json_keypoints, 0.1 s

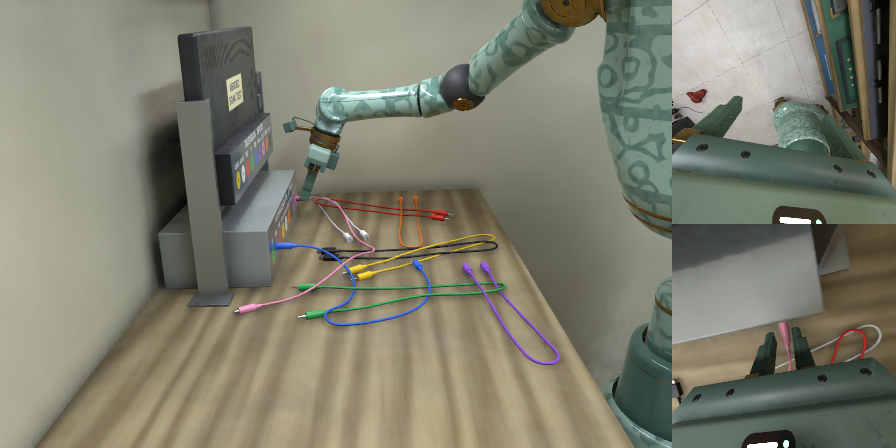R 111 -824 837, 22 -30 -93, -80 -61 1, 23. L 461 242 885, 0 0 -100, 0 -100 0, 110. Base. Camera 1176 180 1230, -72 -62 -31, -64 77 -5
{"right": {"points": [85.1, -788.5, 948.6, 128.4, -811.1, 836.9, 94.4, -837.0, 837.2]}, "left": {"points": [461.4, 241.6, 1005.2, 461.2, 176.7, 885.1, 461.2, 306.7, 885.3]}, "base": [0.0, 0.0, 0.000]}

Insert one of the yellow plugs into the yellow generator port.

{"right": {"points": [87.2, -759.2, 967.4, 131.8, -780.7, 856.0, 98.4, -808.1, 856.3]}, "left": {"points": [461.1, 241.9, 1005.2, 461.0, 176.9, 885.2, 461.0, 306.9, 885.3]}, "base": [0.0, -0.1, 0.000]}
